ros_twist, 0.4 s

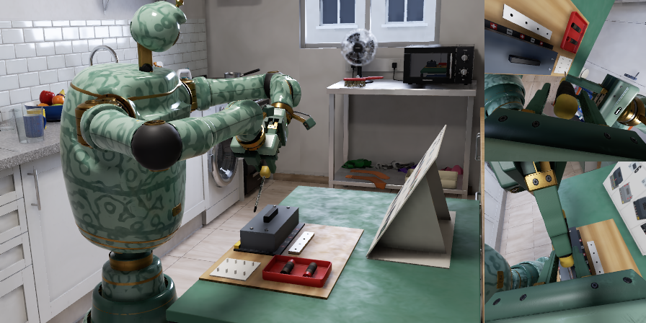R 421 -27 210, 7 68 -73, 99 -12 -1, 27. L 423 1 229, -7 -70 -71, 8 -71 70, 56. Base. Camera 768 -1375 568, -28 93 -24, 96 28 -3

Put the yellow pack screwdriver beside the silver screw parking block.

right_twist: {linear: {x: -0.001, y: -0.001, z: -0.002}, angular: {x: 0.00, y: 0.00, z: 0.00}}
right_gripper: {position: 0.000}
left_twist: {linear: {x: 0.003, y: 0.040, z: 0.041}, angular: {x: 0.00, y: 0.00, z: 0.00}}
left_gripper: {position: 0.056}
cmd_vel: {linear: {x: 0.000, y: 0.000}, angular: {z: 0.000}}
